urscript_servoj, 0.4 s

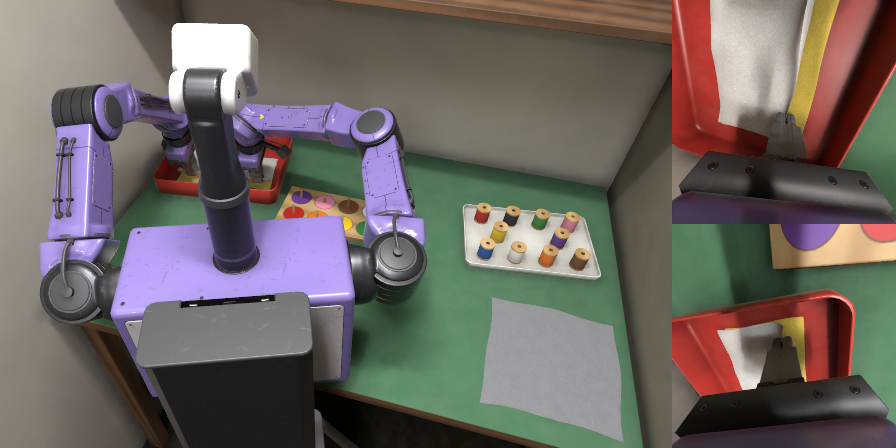R joints 104 8 68 73 73 86 142, 586 -3 830, 20 -5 -98, -95 23 -21, 2. L joints 130 0 11 79 1 -47 103, 629 170 831, 20 -5 -98, -95 23 -21, 2. Torso joints 633. Base. Camera -461 -84 1699, 70 -9 -71, -11 -99 2
servoj([1.8158, 0.1474, 1.1858, 1.2796, 1.2673, 1.4979, 2.4764]) # right
rq_move(250) # right
servoj([2.2759, 0.0056, 0.1960, 1.3729, 0.0223, -0.8265, 1.7901]) # left
rq_move(250) # left
set_torso([0.633])
set_base([0.000, 0.000, 0.0000])

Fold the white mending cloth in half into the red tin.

servoj([1.8147, 0.1496, 1.1854, 1.2873, 1.2649, 1.4952, 2.4831]) # right
rq_move(255) # right
servoj([2.2763, 0.0052, 0.1951, 1.3769, 0.0216, -0.8235, 1.7893]) # left
rq_move(255) # left
set_base([0.000, 0.000, -0.0006])
